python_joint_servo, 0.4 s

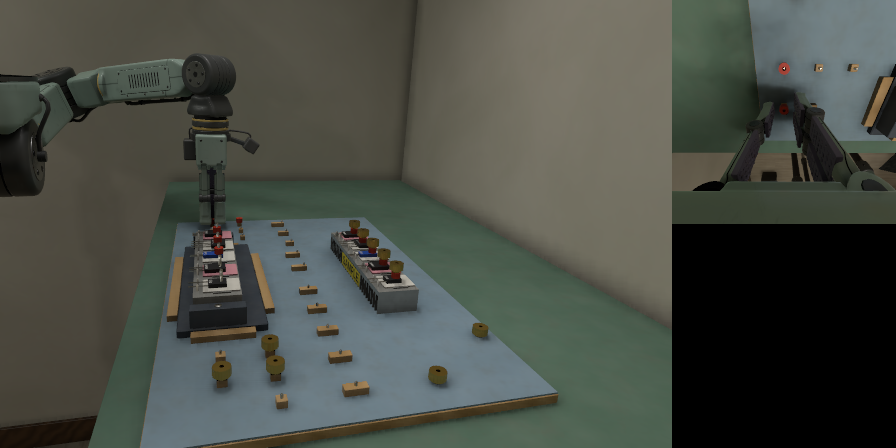R joints -74 99 72 134 71 97 -41, 549 31 41, -1 0 -100, -37 -93 0, 24. Torso joints 570. Base. Camera 214 -783 292, 58 76 -29, 80 -60 5
arm.servo_j([-1.291, 1.721, 1.255, 2.338, 1.236, 1.693, -0.710])
arm.gripper.move(0.024)
torso.move(0.570)
base.move(0.000, 0.000, 0.000)

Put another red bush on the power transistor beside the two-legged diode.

arm.servo_j([-1.291, 1.718, 1.261, 2.341, 1.243, 1.689, -0.711])
arm.gripper.move(0.008)
